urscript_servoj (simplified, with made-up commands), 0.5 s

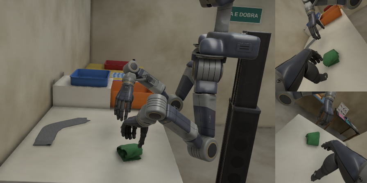R joints -33 36 10 89 30 -107 -56, 420 73 933, 0 0 -100, -4 100 0, 96, tips 15 -12 123, 21 105 124, 4 106 126, -13 107 122, -28 104 102. L joints 95 16 -46 115 66 -115 -64, 318 312 922, 9 -11 -99, -63 76 -15, 46, tips 15 -16 124, 21 -77 125, 4 -77 125, -12 -78 121, -28 -80 109. Torso joints 592. Base. Camera 147 1213 1374, 19 -95 -27, -97 -21 7
right: servoj([-0.5702, 0.6243, 0.1827, 1.5450, 0.5164, -1.8634, -0.9728])
right: rq_move(0)
right: set_thumb([0.015, -0.012, 0.123])
right: set_index([0.021, 0.105, 0.124])
right: set_middle([0.004, 0.106, 0.126])
right: set_ring([-0.013, 0.107, 0.122])
right: set_little([-0.028, 0.104, 0.102])
left: servoj([1.6614, 0.2804, -0.8027, 2.0091, 1.1580, -2.0134, -1.1214])
left: rq_move(133)
left: set_thumb([0.015, -0.016, 0.124])
left: set_index([0.021, -0.077, 0.125])
left: set_middle([0.004, -0.077, 0.125])
left: set_ring([-0.012, -0.078, 0.121])
left: set_little([-0.028, -0.080, 0.109])
set_torso([0.592])
set_base([0.000, 0.000, 0.0000])

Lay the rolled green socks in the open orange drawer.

right: servoj([-0.7215, 0.8254, 0.0765, 1.1681, 0.5835, -1.7619, -1.1330])
right: set_thumb([0.015, -0.013, 0.123])
right: set_index([0.021, 0.106, 0.125])
right: set_middle([0.004, 0.106, 0.125])
right: set_ring([-0.013, 0.106, 0.122])
right: set_little([-0.028, 0.105, 0.102])
left: servoj([1.8467, 0.6496, -0.8425, 1.9174, 1.3639, -2.0118, -0.9719])
left: rq_move(132)
left: set_index([0.021, -0.078, 0.125])
left: set_ring([-0.012, -0.077, 0.122])
